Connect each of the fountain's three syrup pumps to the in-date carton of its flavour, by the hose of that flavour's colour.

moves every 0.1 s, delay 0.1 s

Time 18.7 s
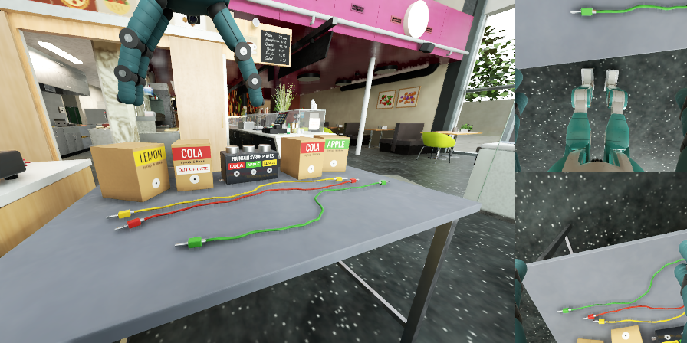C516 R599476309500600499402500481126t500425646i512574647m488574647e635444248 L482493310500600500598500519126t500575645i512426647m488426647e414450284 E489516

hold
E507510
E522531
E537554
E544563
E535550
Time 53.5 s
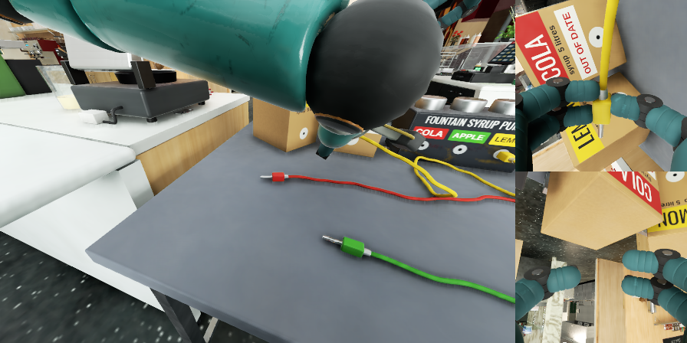C532 R573490354482570569405505470031t500475630i512524631m488524631e631445254 L540527330539544581450584479007t500514630i512491629m488488631e448481301 E500532

R462506532502498498500 L505503516493501502500e501490502
R462506532502498498500 L504503517493501502500
R462506532502498497500 L504503516492502502500
R463506532502498497500 L504504516492502502500
R462506532502498497500 L503503517492502503500
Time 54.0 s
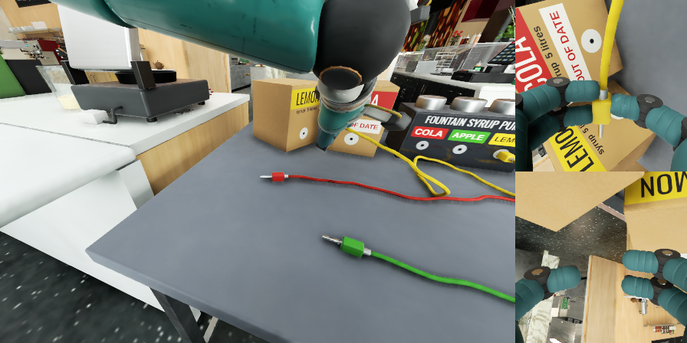C532 R550494374483569570407511466031t500475630i512524631m488524631e613452281 L543530340538557573445577468007t500514630i512491629m488488631e449476302 E500532

R463507532502498497500 L503504516492503503500
R462506532502497498500 L502505516492503501500
R463506532503497498500 L501507515492503500500e500494501
R463507532503498498500 L500510513492504500500
R462508532502498497500 L500512511492504500500
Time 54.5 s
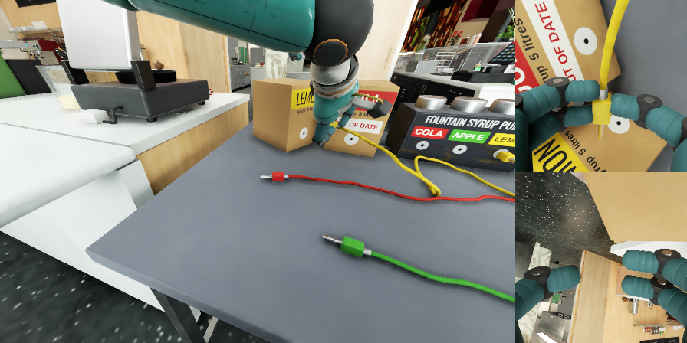C532 R530498392483568572409517462031t500475630i512524631m488524631e591457296 L544534348540569560441570460007t500514630i512491629m488488631e449473303 E500532

R462509532502498497500e448506516 L499514509493503500500
R464510530503498498500e447507513 L499514508494504500500
R470515525503498498500 L499514507495504500500
R477521518502498498500 L499512506495503500500
R488521509 L499509504
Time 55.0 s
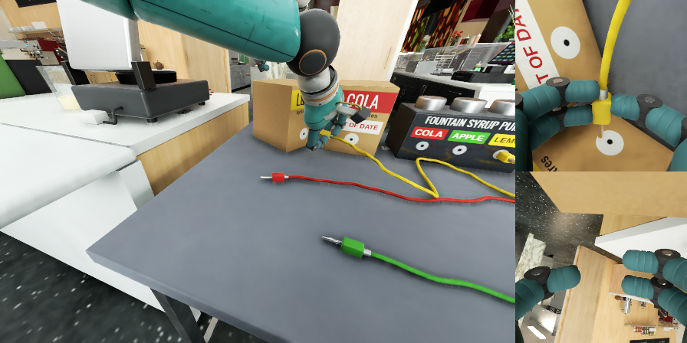C532 R514504406483566573411522459031t500475630i512524631m488524631e568461302 L544541351544575550438565457007t500514630i512491629m488488631e450475302 E500532

R497515502502499499500 L499505503498501500500
R501508500
R501503500 L499500501
hold
hold
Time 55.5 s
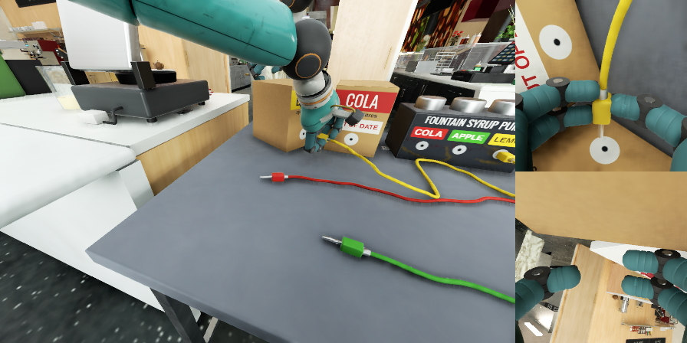C532 R512510407483565574412524459031t500475630i512524631m488524631e563466302 L543543353544576547437564455007t500514630i512491629m488488631e450475302 E500532

hold
L496503503
L493506507501500500500
R501501500 L493505508
R501501499 L495501506
R501501499 L496499505
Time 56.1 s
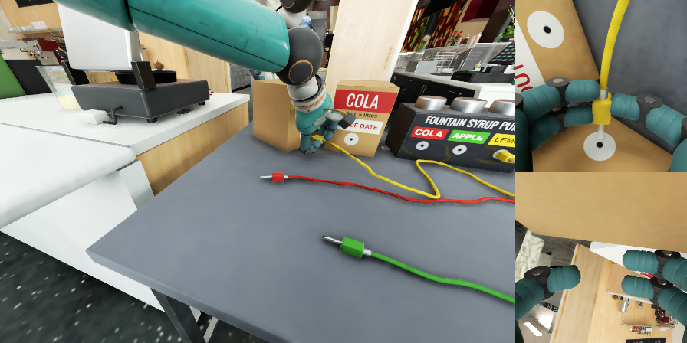C532 R512510407483565574412524459031t500475630i512524631m488524631e563466302 L541545355544576548437564456007t500514630i512491629m488488631e449476302 E500532

R501502499 L496499505
R501502499 L497500505
R501501499 L497500505
R501501499 L496500506
R501501499 L495499507
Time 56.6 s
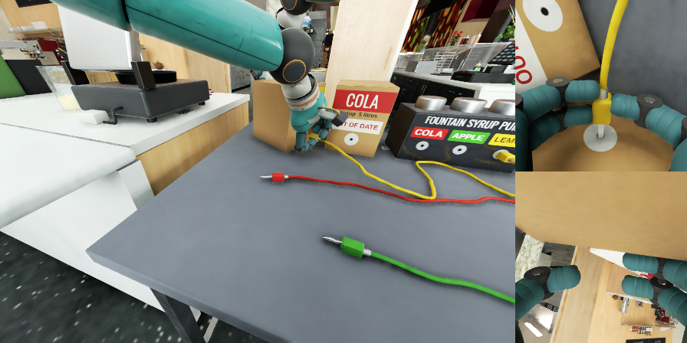C532 R513511407483565574412524459031t500475630i512524631m488524631e564466302 L539545358544576548437564456007t500514630i512491629m488488631e448476302 E500532

R500501499
hold
L498500502
hold
R500501500i500500499 L497500503
R502504498 L494500508
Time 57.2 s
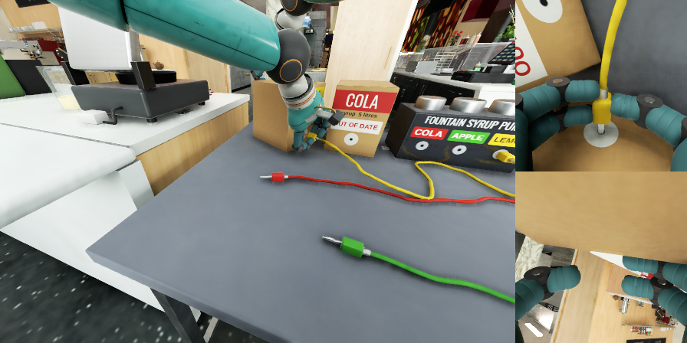C532 R513511406483565574412524459031t500475630i512524631m488524631e564466302 L538545359545576548437564456007t500514630i512491629m488488631e447476302 E500532

R504507495499500500500 L490500513
R506510494499500500500 L488499516
R507513493 L489499514
R508513494 L488499514
R509514495 L487499515e497495501
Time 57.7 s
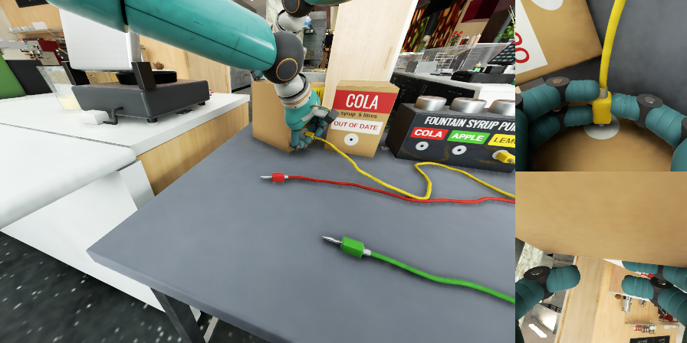C532 R513512405483565574411521460032t500475630i512524630m488524631e566467302 L537545361546576547437565456007t500514630i512491630m488488631e447477302 E500532

hold
R509512498 L487499513
R506506502 L490500508
R502500506i500497500 L492500504
R501497507 L494500502i500515491m500519489
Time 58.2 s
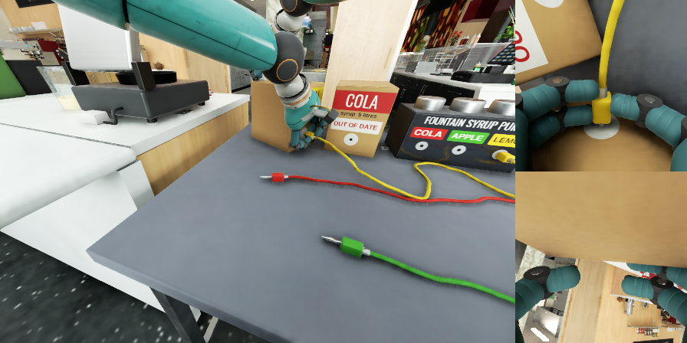C532 R513512405484567573410521461033t500475630i512527631m488524631e564466302 L537545362545576548438565456007t500514630i512491630m488488631e448476303 E500532

R500497506i500496500 L496500501
R500498503
Ri500498500
Ri500500499
Ri500501500
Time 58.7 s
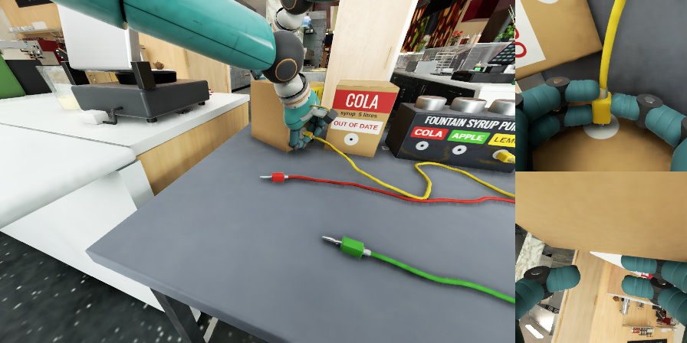C532 R513511407483566573412523459031t500475630i512523631m488524631e564466302 L536545362544576548437564456007t500514630i512491630m488488631e447476302 E500532

hold
R503504497 L497500504
R505509493 L496500506
R507512492 L493499510
R509516491i500501500 L490499514
R510517492 L487499516
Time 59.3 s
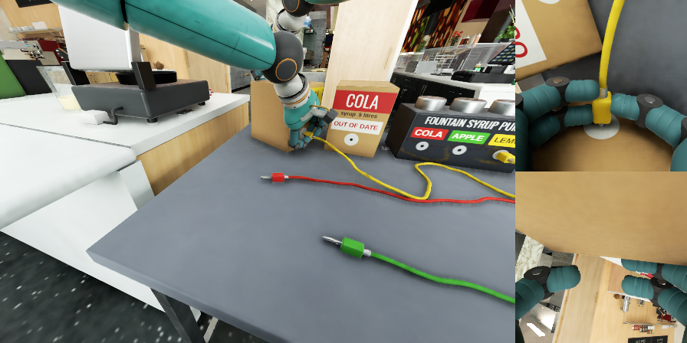C532 R513512405482565574411522460031t500475630i512523631m488524631e566467302 L537545362545576547437564456007t500514630i512491630m488489631e448476302 E500532

R511517494i500501500 L485499517
R511517495
R510515497i500499499 L485499514
R506509502 L488499509
R502502507i500497499 L492500504
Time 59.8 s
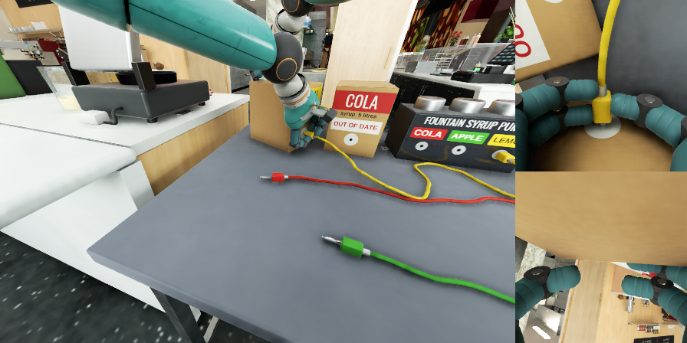C532 R513512404483565574410519462033t500475630i512527632m488524631e567467302 L537545363546576547438565456007t500514630i512491631m488489631e448476303 E500532

R501498508i500496499 L494500502
R501497506i500495499 L496500500
hold
Ri500497499
hold
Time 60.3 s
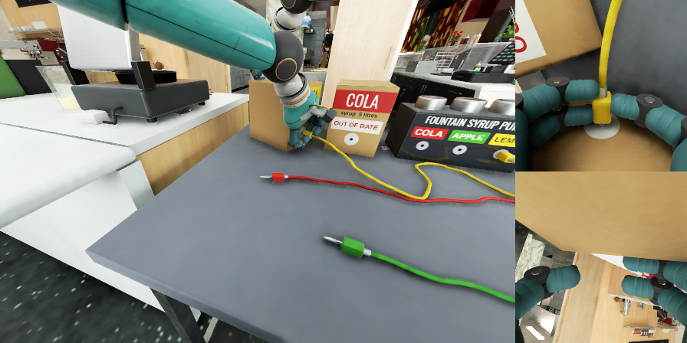C532 R513511407483566573412523459032t500475630i512524630m488524631e564466302 L536545362544576548438564456007t500514630i512491630m488489631e448476302 E500532

hold
R503505497 L497500503
R506510493i500499500e513500499 L496500506
R508514491 L493500511
R510518490i500500501 L489499515
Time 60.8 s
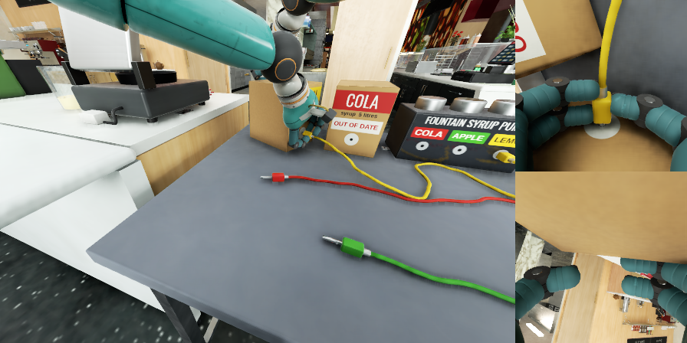C532 R513511406482565574411522459031t500475630i512522630m488524631e566466302 L536545363545576547437564456007t500514630i512491630m488489631e448476302 E500532

R511519491i500501501 L486499517
R512520493i500501500 L484499518
hold
R511518496 L487499513
R506511501 L491500507
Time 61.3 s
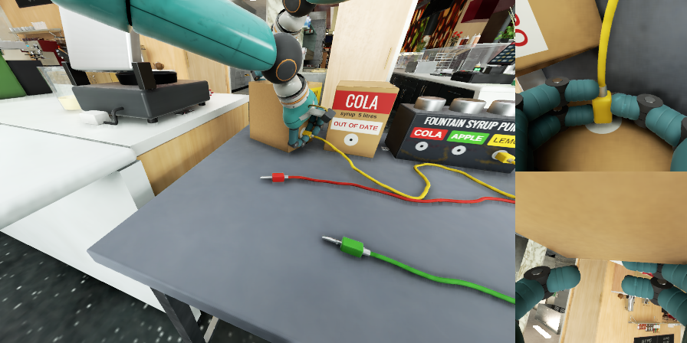C532 R513512405483565574409519462031t500475630i512524631m488524631e567466302 L536545364544576548438565456007t500514630i512491631m488489631e449477302 E500532

R501503506i500500499 L495500501e494496501
R499500507i500499499 L497500498
R499498506i500499499 L498501498
L500501498
hold
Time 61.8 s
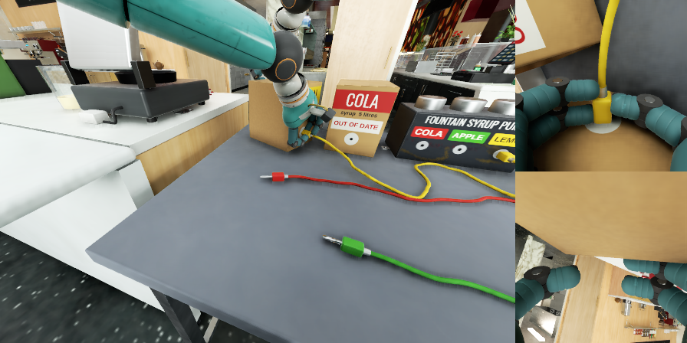C532 R513511407483566573411522459032t500475630i512524630m488524631e563465302 L536545364544576549438564456007t500514630i512491631m488489631e448476302 E500532

hold
Ri500500501
hold
L500501498
L501501498
hold
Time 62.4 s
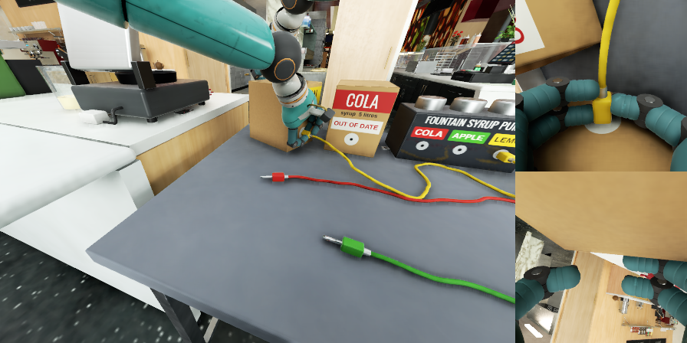C532 R513511407483565574412523459032t500475630i512524631m488524631e564465302 L535545364544576548438564456007t500514630i512491630m488489631e448476302 E500532

hold
Lt500481486i500513491m500517490
Lt500492494i500503496m500506495
Lt500504498i500492499m500494498
L501501499t500509499i500488500m500490499
Lt500510500i500487501m500489500
Li500492501
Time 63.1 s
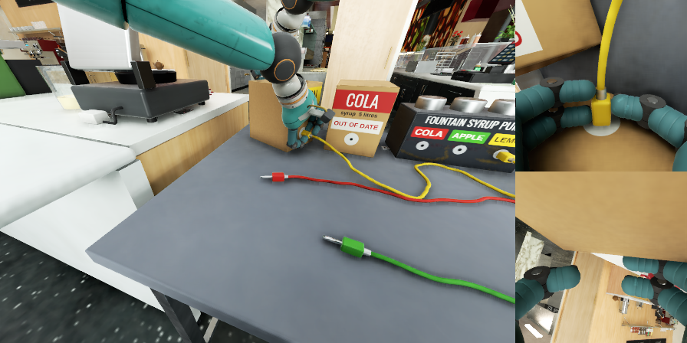C532 R513511407483566574412523459032t500475630i512524631m488524631e564465302 L536545363544576548437564456019t500519629i512483630m488483630e448476302 E500532

Lt500502500i500497500m500497500
hold
R500492498498503500500 L498496496t500501500i500498500m500499500
R501476495495509499500 L496489489
R505471483491516499500 L493482482
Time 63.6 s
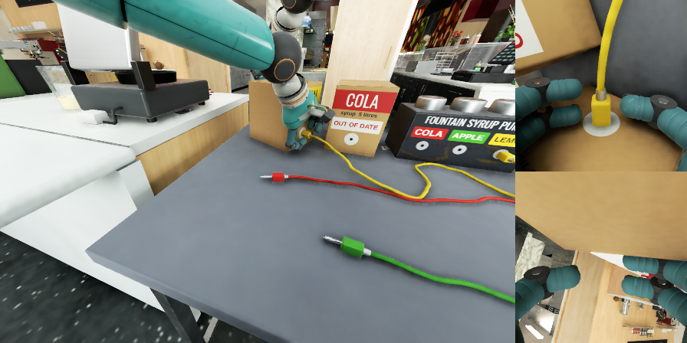C532 R513510406484566573411523460032t500475630i512524631m488524631e563465302 L535545362544576548437564456029t500524629i512478630m488477630e447475302 E500532

R514483466488522499500 L489481477499499501500
R522496456487525499500 L486483475496497503500
R524500453487526500500e516484498 L483487475493496505500e487480501
R524502451487526501500e514486498 L480490474492494507500
R524503452488526502500e516491497 L479492474491494508500
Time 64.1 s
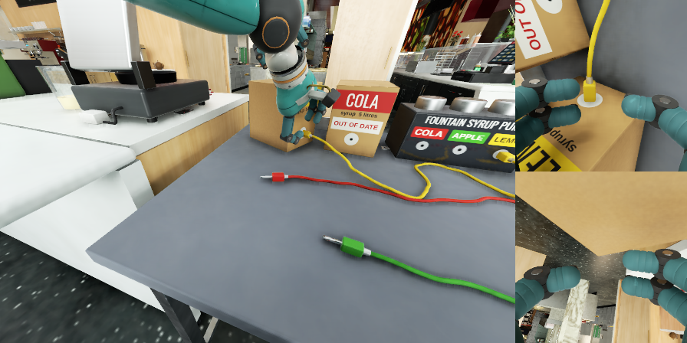C532 R521502388510580559402518493032t500475630i512524631m488524631e567454302 L529536351539580546437560451031t500525629i512476630m488477630e437467304 E500532

R524505452488526503500e515495498 L479493475491494508500
R524506451488528503500 L479493476491493507500
R523508451489529504500 L479493475491493507500
R522510452491530505500 L478492475491494508500
R521513453492531505500 L479493474491494508500
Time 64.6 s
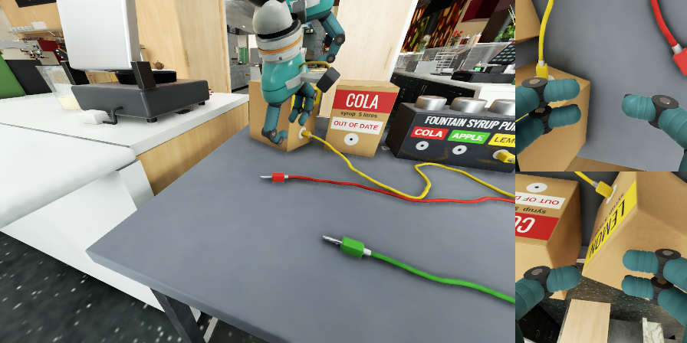C532 R533504361528591531409515538032t500475630i512524631m488524631e577452300 L516531337522590536437542435031t500525629i512476630m488477630e432459303 E500532

R520516455494532506500e523508494 L479493475491494508500
R518518454496532506500e527502491 L479493475491494508500
R517518453498532507500e529497489 L478493475491493507500
R516518452499531508500 L478494475491493507500
R515516453501531509500 L479493475491494508500
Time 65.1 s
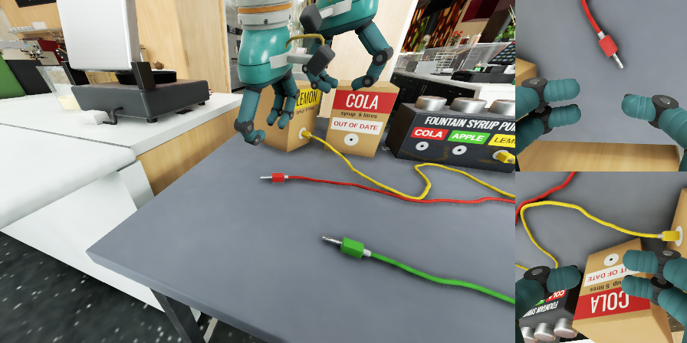C532 R542513335528596507443510582032t500475630i512524631m488524631e591454295 L504528323506597523441522422031t500525629i512476630m488477630e429453302 E500532

R513517458502530508500 L480493477492494508500e496489498
R511519466503527508500 L482494479493494507500e496490498
R507520477503521507500 L485495483494495505500e496494498
R504518488502514505500 L489497488495497504500
R501513496500507503500 L494499493
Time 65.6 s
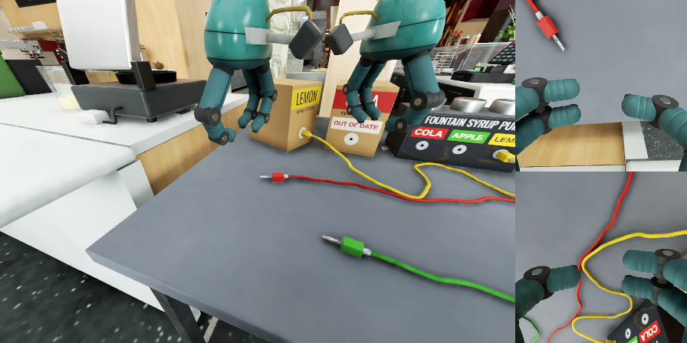C532 R548523314515599501492500600032t500475630i512524631m488524631e608459286 L492524310491599509449503414031t500525629i512476630m488477630e425448301 E500532

R500507499
R500501500 L500500500499500500500
R500500500500500500500
L500500500
hold
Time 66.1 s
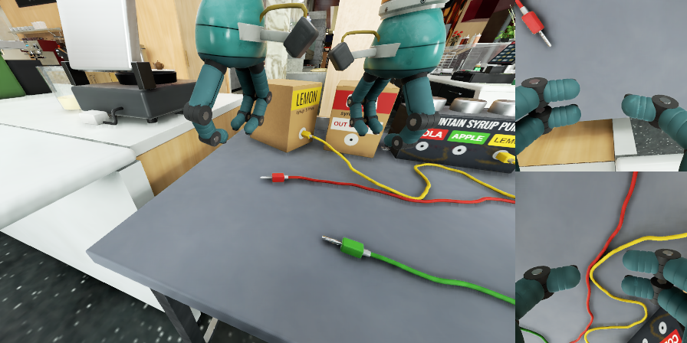C532 R548526313513599501496500600032t500475630i512524631m488524631e609460285 L491524309489599506449500414031t500525629i512476630m488477630e425448301 E500532

B500498499
B499494498
B499491497
B499489495
B499486494
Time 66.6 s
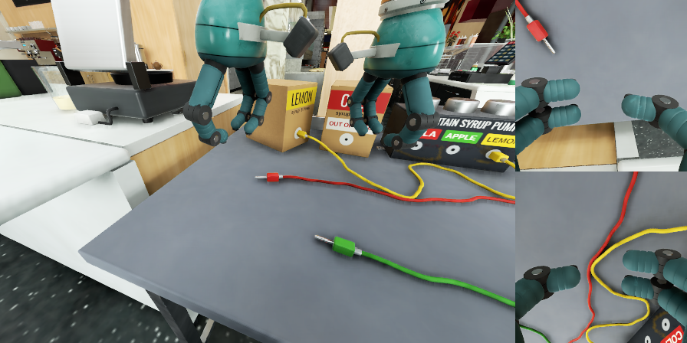C532 R548526313513599501496500600032t500475630i512524631m488524631e609460285 L491524309490599506449500414031t500525629i512476630m488477630e425448301 E500532

B499483493
B499481493
B498479492
B498476491
B497474489
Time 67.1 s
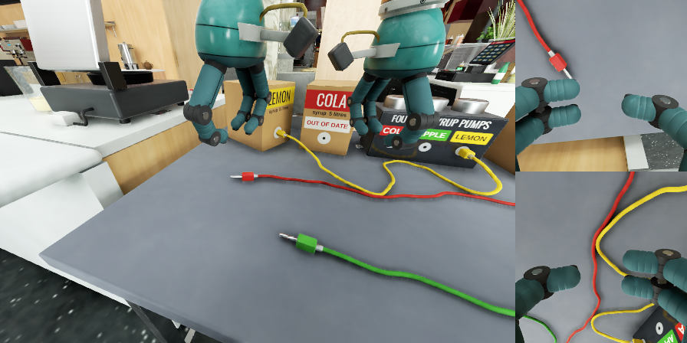C532 R548526313513599501496500600032t500475630i512524631m488524631e607460286 L491524309490599506449500414031t500525629i512476630m488477630e424448301 E500532

R501500500 B497472488
B497470488
B497468488
B497466487
B497465486
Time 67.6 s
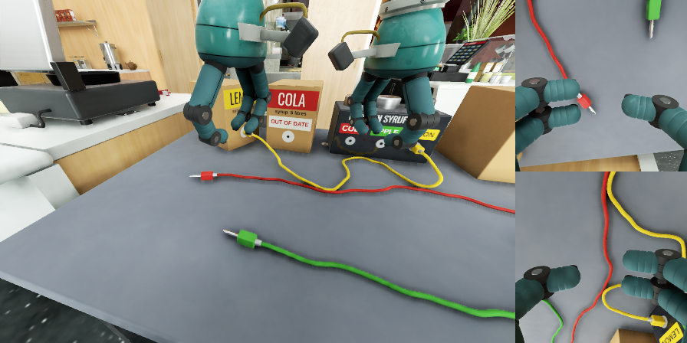C532 R549526313513599501496500600032t500475630i512524631m488524631e609460285 L491524309490599506449500414031t500525629i512476630m488477630e425448301 E500532

B497464485
B497463485
B497462485
B496461485
B496461484
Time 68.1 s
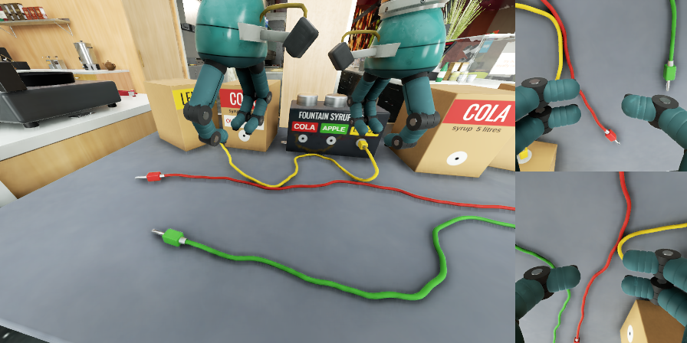C532 R549526313513599501496500600032t500475630i512524631m488524631e609460285 L491524309489599506449500414031t500525629i512476630m488477630e425448301 E500532

B496461484
B496460484
B496461484
B497461484
B497462485
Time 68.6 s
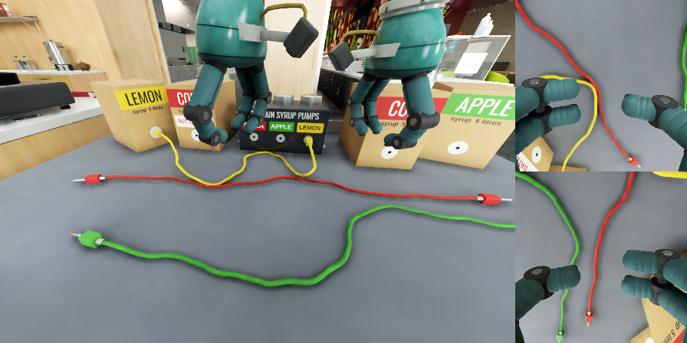C532 R548526313513599501496500600032t500475630i512524631m488524631e609460285 L491524309489599506449500414031t500525629i512476630m488477630e425448301 E500532

B496462485
B496463485
B497464486
B497465487
B497467487
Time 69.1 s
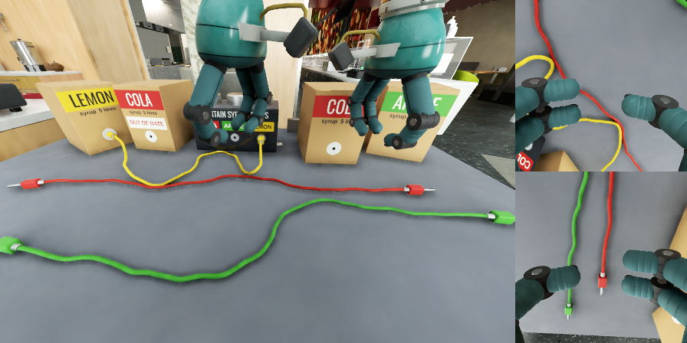C532 R548526313513599501496500600032t500475630i512524631m488524631e606460286 L491524309489599506449500414031t500525629i512476630m488477630e423448301 E500532

B497469487
B497471488
B498473489
B498475490
B498477491
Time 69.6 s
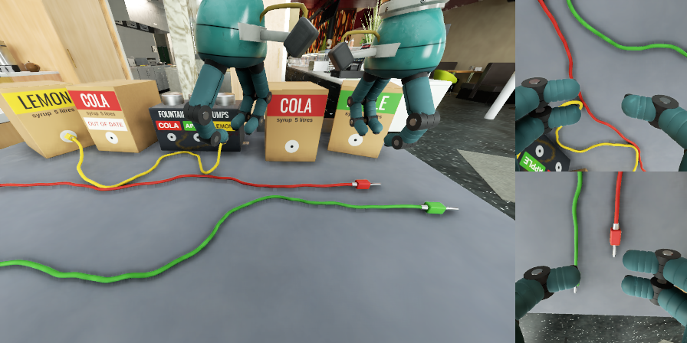C532 R548526313513599501496500600032t500475630i512524631m488524631e607460286 L491524309489599506449500414031t500525629i512476630m488477630e423448301 E500532

B498480492
B499483493
B499485494
B499487495
B499490496
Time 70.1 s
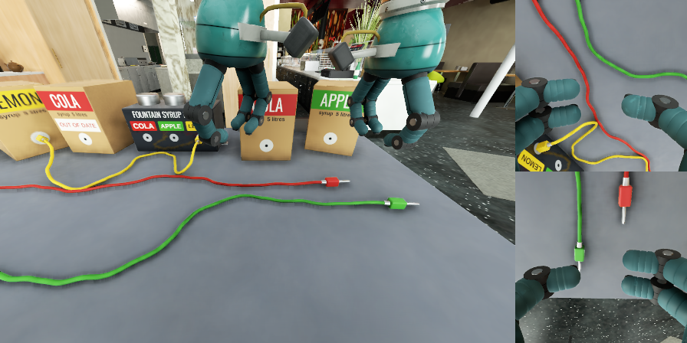C532 R549526313513599501496500600032t500475630i512524631m488524631e609460285 L491524309489599506449500414031t500525629i512476630m488477630e425448301 E500532

B499493497
B500496498
hold
hold
hold
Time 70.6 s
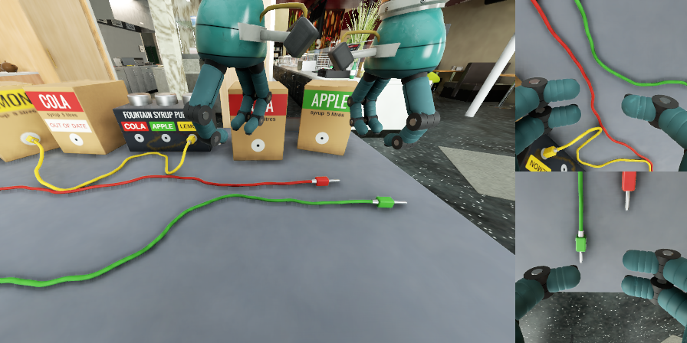C532 R549526313513599501496500600032t500475630i512524631m488524631e609460285 L491524309489599506449500414031t500525629i512476630m488477630e425448301 E500532

hold
hold
hold
R497501501 L483501501500496500500
R493501502 L465502501500491500500
R491502503 L452503502500489500500
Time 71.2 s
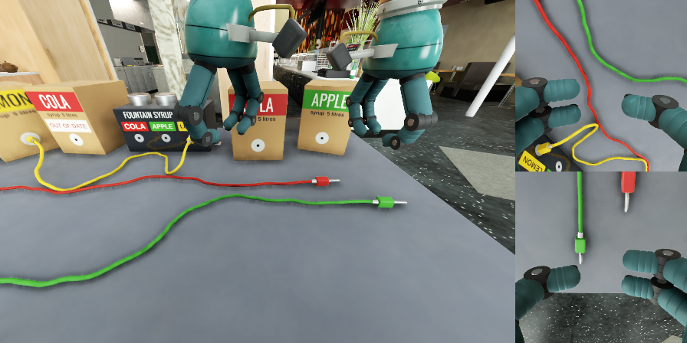C532 R548526314513599501496500600032t500475630i512524631m488524631e608460285 L486524309489599506453500412031t500525629i512476630m488477630e422448301 E500532

R491503504 L447504502500489500500
R491504503 L446504502500490500500e455496477
R491504503 L446504502500490500500
R491504504 L446504502500490500500
R490505504 L446504502499490501500
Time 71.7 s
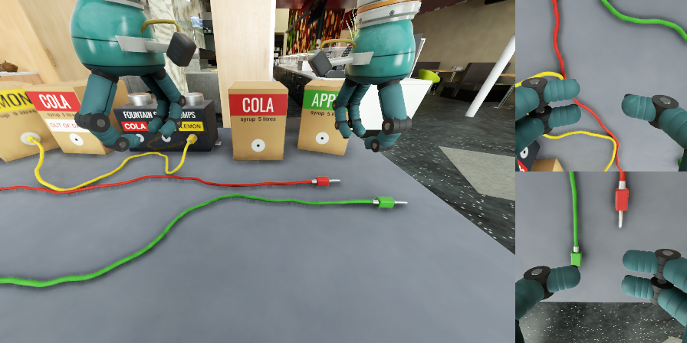C532 R542528316513599500496500600032t500475630i512524631m488524631e603462289 L455526310489599504473500404031t500525629i512476630m488477630e393448286 E500532

R490505503 L446504503500490501500
R491505503 L445504503500490500500
R491504503 L446504502500490500500e472495467
R491504503 L446504502500490500500
R491505504 L446504503500490500500
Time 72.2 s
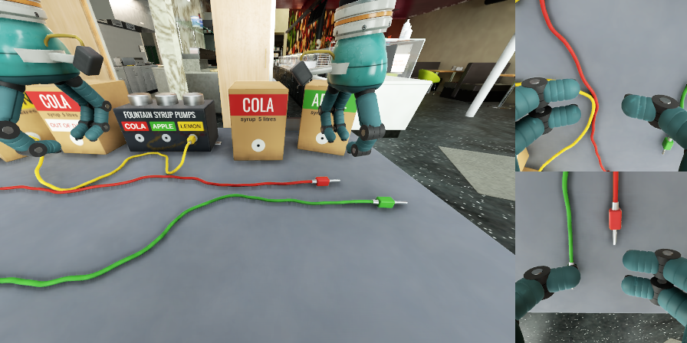C532 R538531318513599501496500600032t500475630i512524631m488524631e599464292 L428528311488599501490500400031t500525629i512476630m488477630e379447272 E500532

R491505503 L446504502500490501500
R491505503 L446503503501490501500
R491505503 L446503503500490500500
R491505503 L446504502500490500500
R492506503 L445505502500490501500
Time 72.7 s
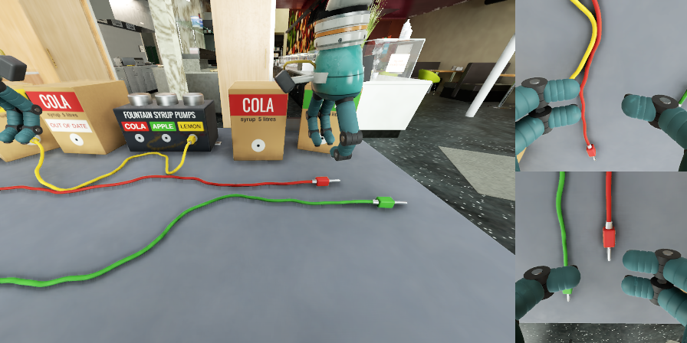C532 R532534320513599500496500600032t500475630i512524631m488524631e593467294 L396531313488599498511500401031t500525629i512476630m488477630e368446253 E500532

R492506503 L446505502500490501500
R492506503 L447505502500490500500
R493508502 L446506502501490500500
R495509502 L446507502501490501500e499501498
R498509501 L453511502500490501500e501502504
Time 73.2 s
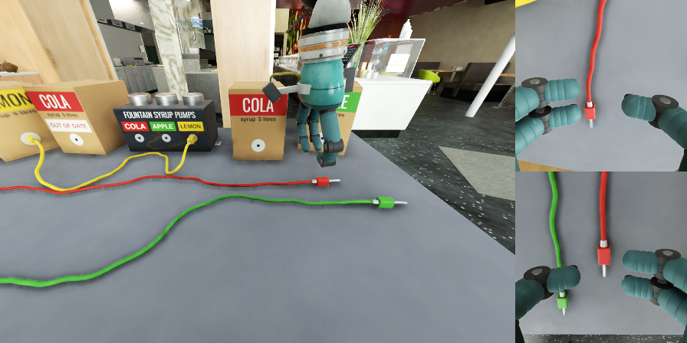C532 R529538321513599500496500600032t500475630i512524631m488524631e590470296 L366534313488599496530500405031t500525629i512476630m488477630e366446248 E500532

R499509501 L461514503500491500500
R500507500 L476516501500493500500
R500504500 L489515500500496501500
L498509500
hold
